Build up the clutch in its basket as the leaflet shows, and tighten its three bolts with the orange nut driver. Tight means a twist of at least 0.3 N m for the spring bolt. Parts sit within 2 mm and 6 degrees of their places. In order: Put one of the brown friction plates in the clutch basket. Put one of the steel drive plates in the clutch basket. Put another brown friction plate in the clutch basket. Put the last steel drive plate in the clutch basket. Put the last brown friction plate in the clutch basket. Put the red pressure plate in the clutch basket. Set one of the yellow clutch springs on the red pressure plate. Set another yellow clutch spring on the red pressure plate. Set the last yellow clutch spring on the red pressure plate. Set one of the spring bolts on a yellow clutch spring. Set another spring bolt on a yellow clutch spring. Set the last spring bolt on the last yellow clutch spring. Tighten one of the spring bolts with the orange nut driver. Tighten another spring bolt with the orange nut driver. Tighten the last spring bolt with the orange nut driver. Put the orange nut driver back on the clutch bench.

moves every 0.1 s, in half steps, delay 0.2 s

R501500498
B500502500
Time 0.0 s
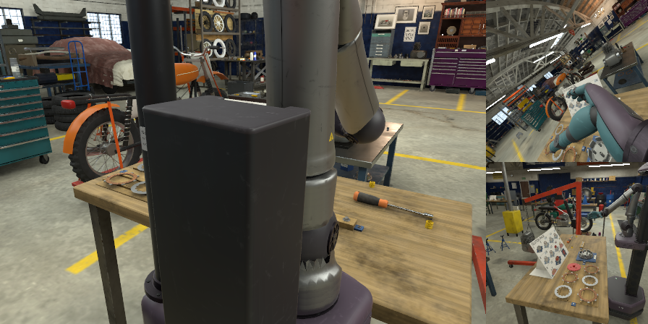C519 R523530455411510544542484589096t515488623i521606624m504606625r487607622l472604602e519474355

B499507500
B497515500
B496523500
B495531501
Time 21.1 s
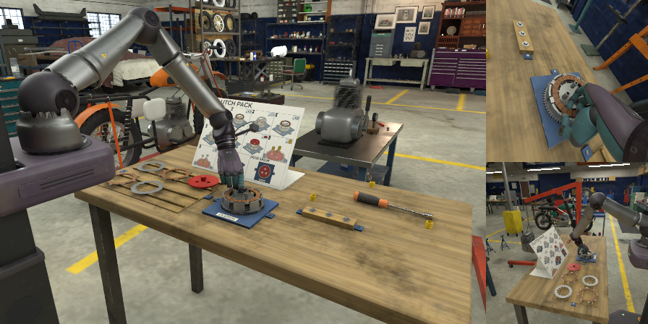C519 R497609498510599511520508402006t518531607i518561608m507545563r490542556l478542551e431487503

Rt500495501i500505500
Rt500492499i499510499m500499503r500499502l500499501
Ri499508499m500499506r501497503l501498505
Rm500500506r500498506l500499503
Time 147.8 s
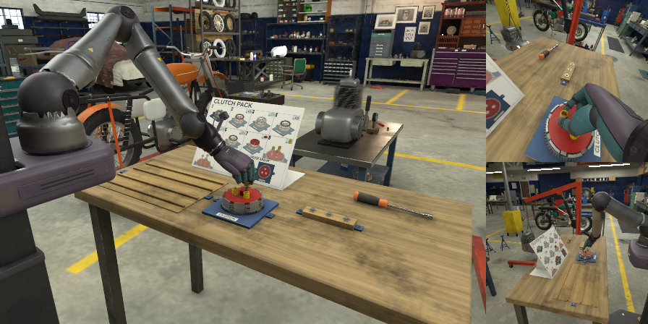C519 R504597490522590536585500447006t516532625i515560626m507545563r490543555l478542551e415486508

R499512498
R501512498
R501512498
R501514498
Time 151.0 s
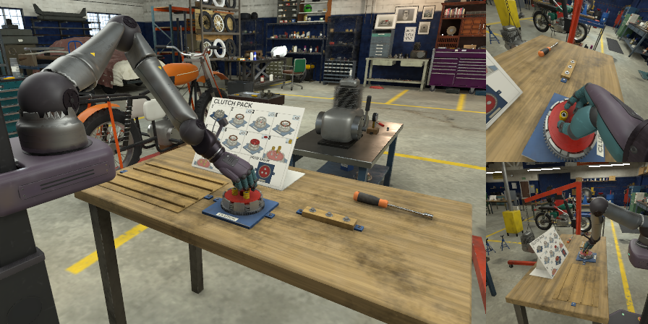C519 R504602490523590536585499447015t515525624i515568626m506543573r490541564l478540558e414492511

R501456498e492456479
R501464496r500499501l501500501e492462483
R501476496e497476489
Re497488495
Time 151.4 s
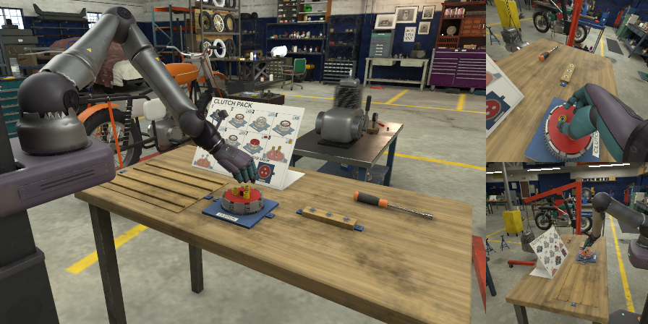C519 R504595490523590536585499447015t515525624i515568626m506543574r490541565l478540559e413486509

R501494498
hold
hold
hold
Rt499496501i499505501
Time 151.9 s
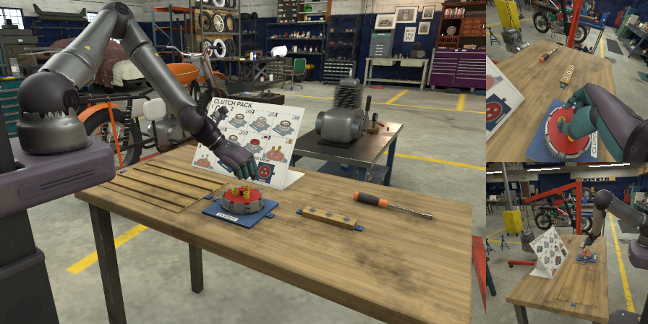C519 R504593490523590536585499447015t515525624i515568626m506543574r490540566l479539560e412483507

Rt499485502i499518502
Rt500472501i500527501
Rt500469498i501530497
Rt500477496
hold
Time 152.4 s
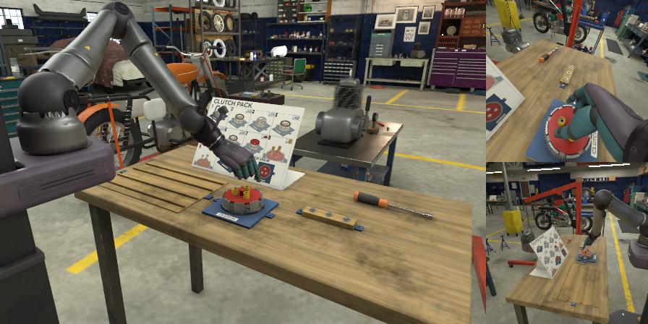C519 R504593490523590536585499447048t515504627i514592627m506543574r490540566l479539560e412483507

Ri500503499
hold
hold
hold
hold
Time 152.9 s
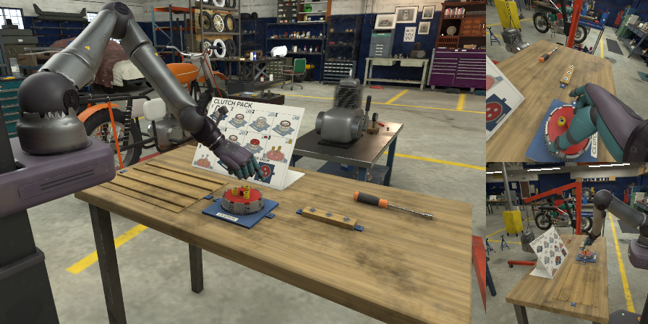C519 R504593490523590536585499447072t515488623i515605624m506543574r490540566l479539560e412483507

R514494494496504501500t501509502i500496502
R535490487493510502500t501516501i500489502
R567488478487518502500t500516498i500488501
R595490470482526503500t500512493i500487495
R618502462479534502500t500511487i500489491
R629518459476536505500t501510486i501487483
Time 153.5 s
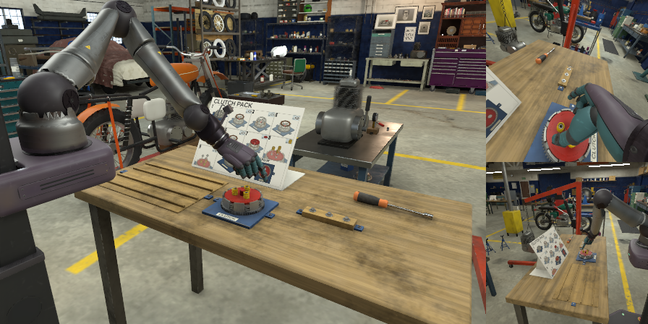C519 R508592488524592532582498443052t515502624i515595626m506543574r490540566l479539560e415482506

R633540458475536515500t501512489i501490487
R633554458474534530500t501511494i501491492
R631560459477534537500t500504499i500499498
R623558459480532540500t500502499i500497499m500500499r500500498l500500498
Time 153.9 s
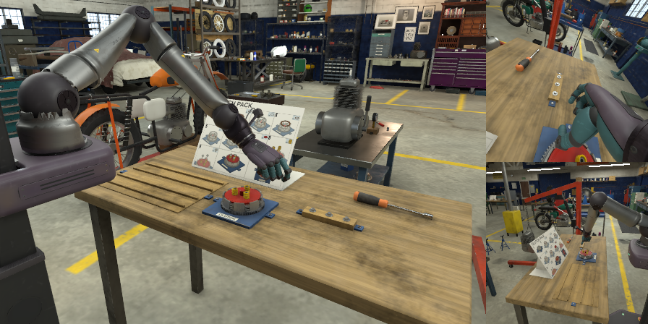C519 R528594482525596515571492430029t516516609i516577610m506543574r490540566l479539560e431487503

R599546467485526531500t500501500i500495500m499500500r500501500l500499500
R572532475489520522500r500500501
R542516485t500501500i500497500m500500501r500500501l500500501
R519506491498506506500
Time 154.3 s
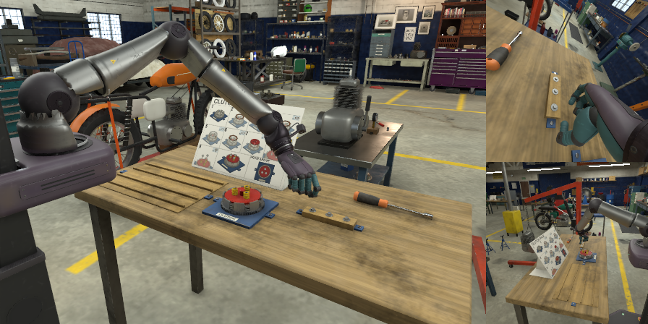C519 R547604475507600500558496419021t517522607i517572607m506543574r490540565l479539559e456498491

Rt500503499i500497499m501500498r500500497l500501498
Rt500500499i500499500m500501500r500500499l500500499
Rt500502499i500497499m500500498r500500499l500500499
Rt501499501i500502501m500500501r500500501l500500501
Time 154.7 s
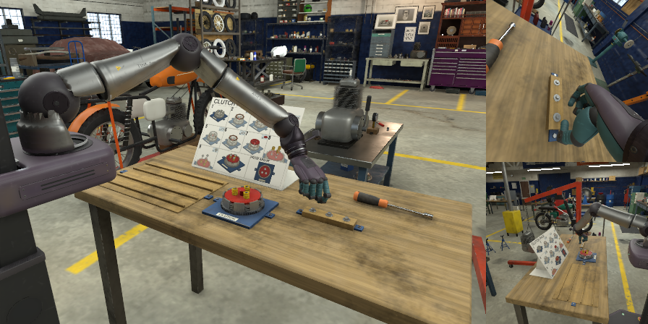C519 R552606473501600498554497416017t516524606i517569607m506543574r490540566l479539559e462504487

Rr500500501
Rt500499501
R498498501
hold
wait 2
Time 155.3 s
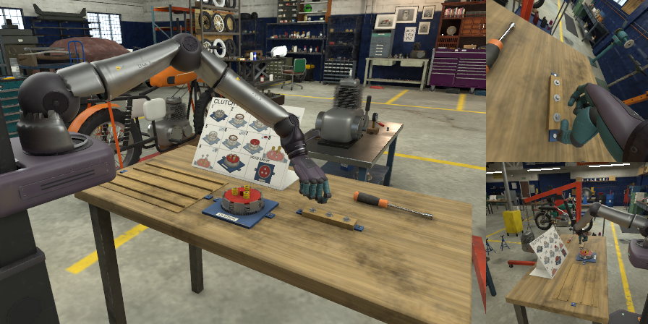C519 R552606473501600498554498416017t517524607i517570608m506543574r490540566l478539560e462504487

R500506500
R500514500
R498528499
R498538499
R498540499
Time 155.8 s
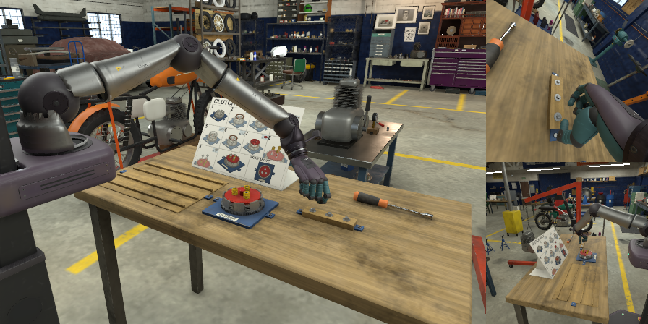C519 R552607473501600498554498416017t517524607i517570608m506543574r490540566l478539560e462505487

R498536499
R499526498500498500500
R499518498
hold
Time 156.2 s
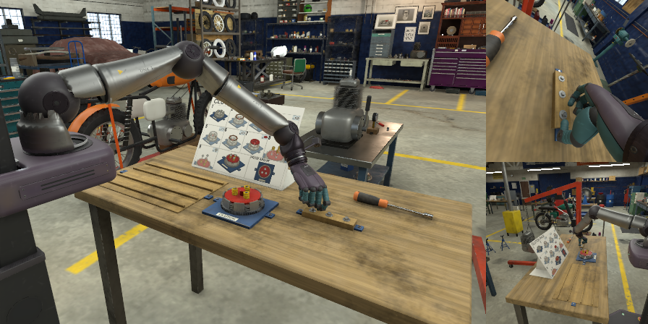C519 R552613473501600498554498416017t517524607i517570608m506543574r490540566l478539560e463509488

hold
hold
hold
hold
R498502499i499500500
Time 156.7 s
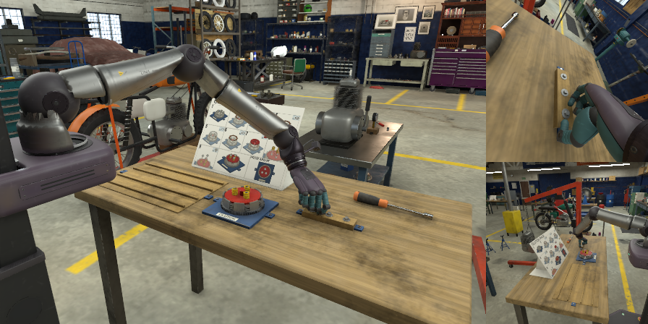C519 R552615473501600498555498417017t517524607i517570608m506543574r490540566l478539560e464511488

hold
Rt501505500i501495500
hold
Ri501495500
R499502498i500495500
Ri500495500
Rt500502500i500495500
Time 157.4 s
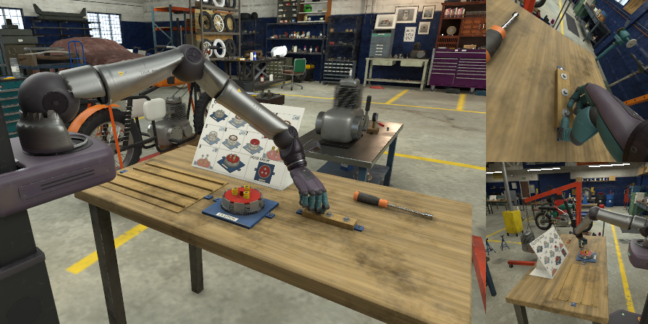C519 R552616474501600498555498417010t517528606i518564608m506543574r490540566l478539560e464511488

Rt500503500i501495500
Rt500501500i500499500
R498504499t500502499i500498499m500500499l501500499
R498504499t501504497i501496497m500500497r500500497l501500497
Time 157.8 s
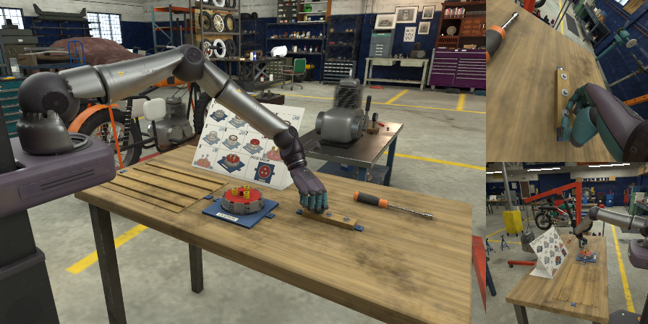C519 R552615473501600498555498417007t517529607i518560608m506543574r490540566l478539560e464511488

Rt500505497i501494497
R499502498m500500497r500500497
Rt500504498m500500497r500500497l500500498
Rm500500497l500500498
